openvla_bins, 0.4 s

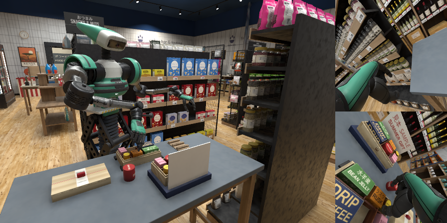R -167 184 906, -30 95 4, 55 21 -81, 40, tips 15 9 124, 15 85 126, 7 43 74, -10 41 65, -22 40 58. L 184 -15 1350, 30 95 9, -82 21 53, 27, tips 15 -18 125, 15 -76 126, 6 -43 74, -10 -40 66, -21 -39 59. Base. Camera 518, 1 -97 -26

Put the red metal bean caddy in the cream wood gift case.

122 149 65 137 47 99 124 128 128 128 128 128 128 128 128 128 128 128 128 128 128 128 128 128 128 128 128 128 72 128 128 128 128 128 128 128 128 128 128 128 128 128 128 128 128 128 128
